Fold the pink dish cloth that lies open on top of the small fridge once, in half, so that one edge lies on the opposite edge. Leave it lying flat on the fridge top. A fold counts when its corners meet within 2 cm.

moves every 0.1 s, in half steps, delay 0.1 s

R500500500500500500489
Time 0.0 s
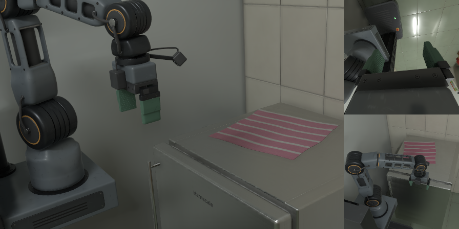C519 R473571456499600501553501415094e404507502

R513500508
R535502522500498500478
R561506536
R584510547500496500471
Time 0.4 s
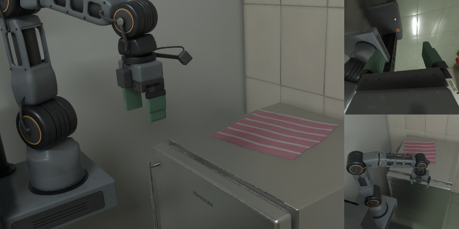C519 R477572459499600500554501416085e405507501

R595516555500494500500
R596522557500494498478
R596528557500494498500
R594530557502492498485
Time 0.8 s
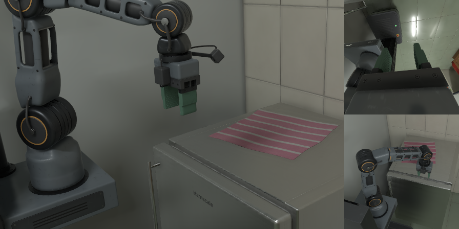C519 R496575470499600500557500418050e416507496

R595536555502492498500
R593540555500492498490
R593544555500492498500
R591546555500492498500
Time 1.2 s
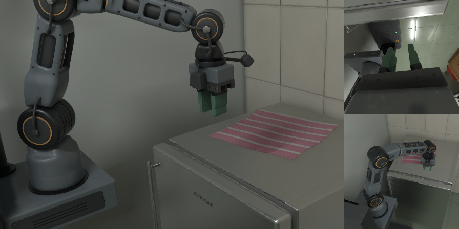C519 R516583481499600500561500421031e433511494

R589548552500492498500
R587552550500492500500
R585556550500492500500
R583560549500492498500
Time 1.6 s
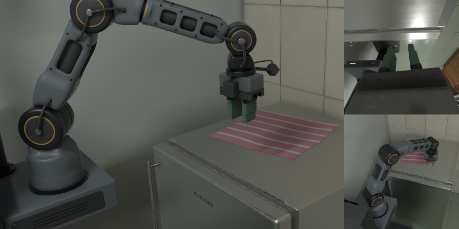C519 R534593492499600500566501425031e451519496

R583562549500492498500
R582564547500492498500
R580570545500494498500
R576574544500494498500
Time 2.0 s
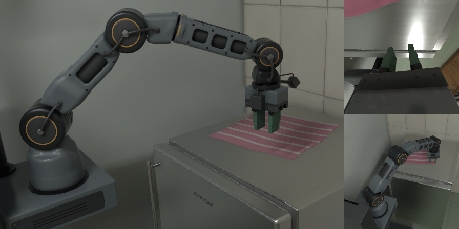C519 R551606502499600500570500428031e467532500

R567576539
R558574533
R543564523
R528554514
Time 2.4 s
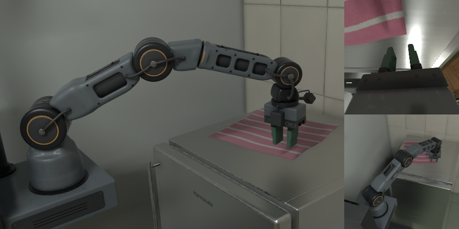C519 R564621510500600500571500430031e480552504

R515538506
R506520503
R502508500
hold
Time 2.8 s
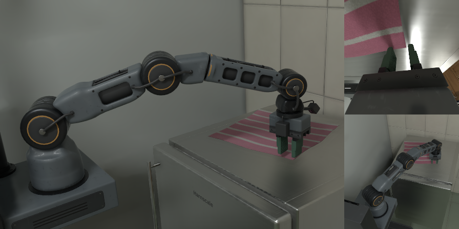C519 R567628511500600500571500430031e484561505

hold
hold
hold
R502504500
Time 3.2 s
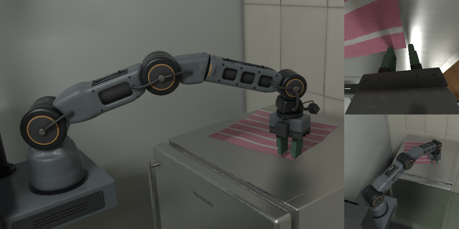C519 R567628511500600500571500430031e484561505

R506508501
R508510501
R508510501
R506508501
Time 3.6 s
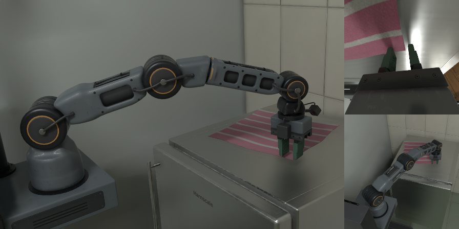C519 R568629511500600500571500430031e485564505

R504510501
R502510500
R502512500
R500512500
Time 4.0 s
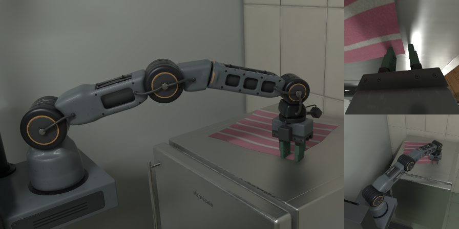C519 R569631511500600500571500430031e486566505

R500500500
hold
hold
hold
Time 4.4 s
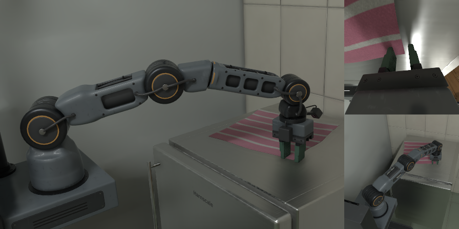C519 R569632511500600500571500430031e486567505

hold
hold
R498504500500500500491
R498506502500500500482
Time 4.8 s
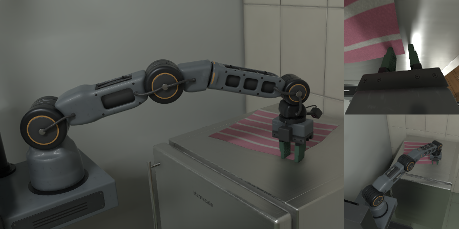C519 R569632511500600500571500430031e486567505

R495506503
R495506507500500500477
R493506509
R493506507500500500490
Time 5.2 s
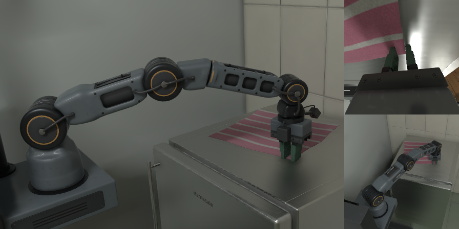C519 R568632512500600500571500430016e485565505

R493506507500500500494
R493506505
R495506505
hold
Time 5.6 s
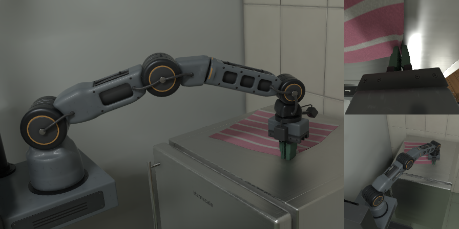C519 R566632514500600500571500430003e484562506

hold
hold
hold
R499500496
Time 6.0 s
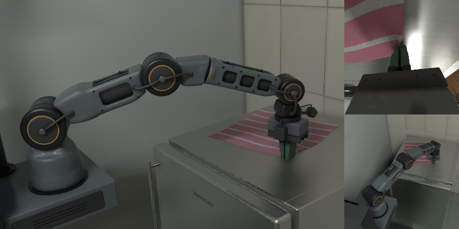C519 R566632514500600500571500430003e484562506

R500494490
R501488478
R501484470
R499470480
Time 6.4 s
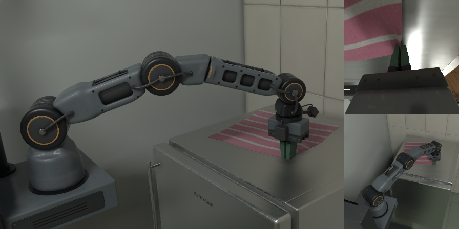C519 R566630511500600500571500430003e484561505

R497452495
R493442507
R486442512496500497500
R474434522495500495500
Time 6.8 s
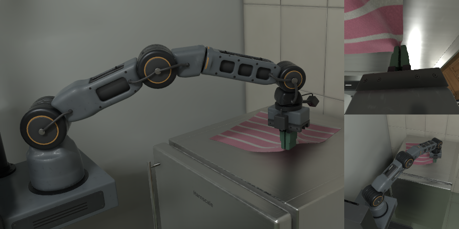C519 R565621510500600500571500430003e482556504

R464422535491500493500
R453420545490500488500
R445430552488500488500
R437446557486500488500
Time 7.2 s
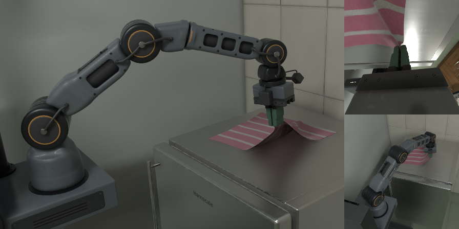C519 R557605517508600494571490430003e473541508

R434460563486500486500
R429474566484500483500
R427488568484500485500
R427506570486500486500
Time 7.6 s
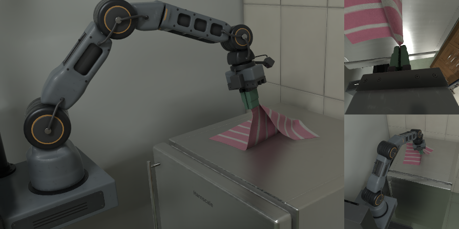C519 R543598530518597482569475432003e459526513

R429520568486500486500
R432536562486500486500
R436550559486500486500
R445564552488500488500
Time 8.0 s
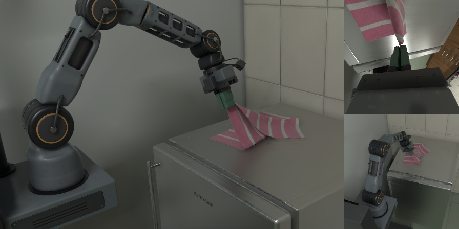C519 R528603544528592472566460436003e449521519

R453574545489500490500
R467572533493500493500
R479560521495500495500
R488538510
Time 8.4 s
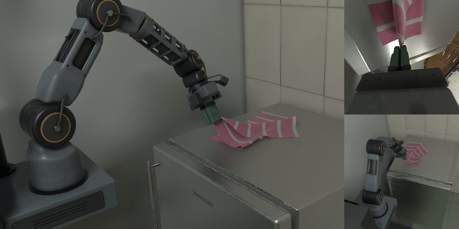C519 R520617552535587466562451439003e448523527

R495518503
R500504500
hold
hold
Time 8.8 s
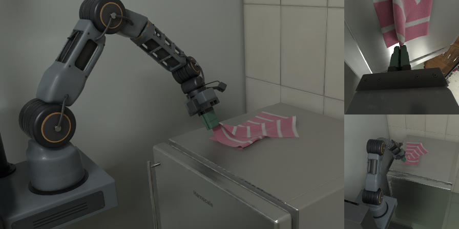C519 R519621553535587465562450439003e449525529

R498518502500502498500
R495536503500504498500
R495540503500504500500
R500528502500504500511
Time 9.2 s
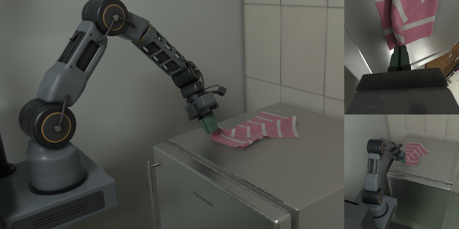C519 R518626554535587465561450438003e450527531

R500516500
hold
hold
hold
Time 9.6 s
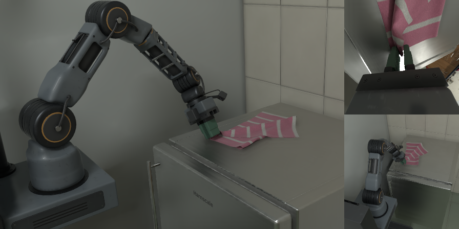C519 R518629554535587464560450437014e452529532

hold
hold
hold
R505476507502504500511
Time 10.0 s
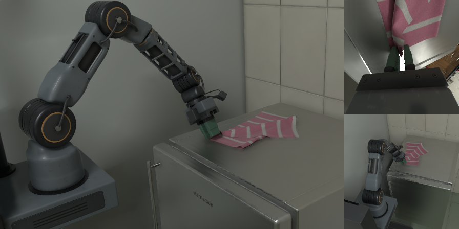C519 R518629554535587464560450437014e452529532

R516454513506508499517
R545446509513516494500
R573456499520524491500
R586470493524530490500
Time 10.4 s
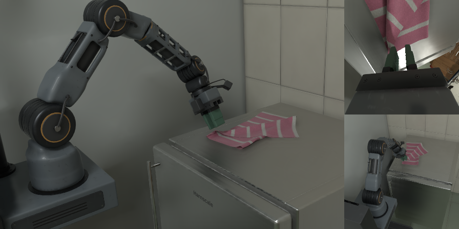C519 R524620555534588467553453430023e451527531

R580480492524530490500
R574488491524530490500
R573492489524530488500
R573496489524530488500
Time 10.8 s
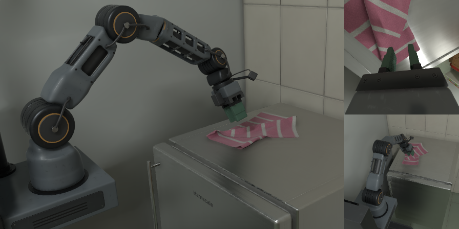C519 R541616554534590475532464413031e458532528

R571498489524530488500
R571502489524530490500
R573504489524530490500
R577506488524528488500
